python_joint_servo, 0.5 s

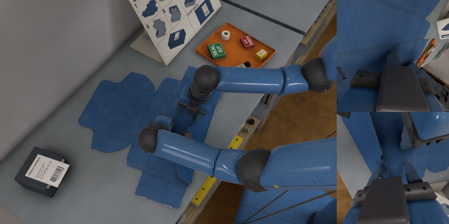R joints -25 13 86 -5 -87 -68, 521 -31 856, 23 1 -97, 97 4 23, 61. L joints -7 26 49 43 -72 -4, 576 11 815, 6 -66 -75, 2 -75 66, 0. Torso joints 741. Base. Camera 323 530 1818, 23 -48 -85, -92 -38 -4
right.servo_j([-0.433, 0.223, 1.499, -0.086, -1.515, -1.182])
right.gripper.move(0.061)
left.servo_j([-0.115, 0.461, 0.851, 0.755, -1.249, -0.070])
left.gripper.move(0.000)
torso.move(0.741)
base.move(0.000, 0.000, 0.000)

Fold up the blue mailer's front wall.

right.servo_j([-0.430, 0.230, 1.454, -0.091, -1.466, -1.182])
right.gripper.move(0.060)
left.servo_j([-0.122, 0.478, 0.780, 0.739, -1.232, -0.081])
torso.move(0.739)
